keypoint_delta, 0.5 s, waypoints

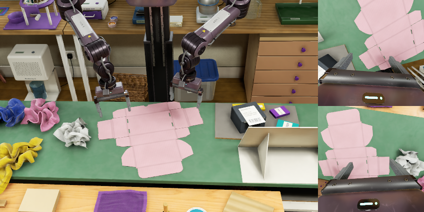R -235 1022 1175, 10 99 -11, -98 8 -17, 110. L 62 1023 1224, -8 100 -1, -91 -7 41, 110. Base. Camera 1203, -3 65 76, 100 5 0

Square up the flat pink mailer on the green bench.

R499571500 L500571501 B500500500
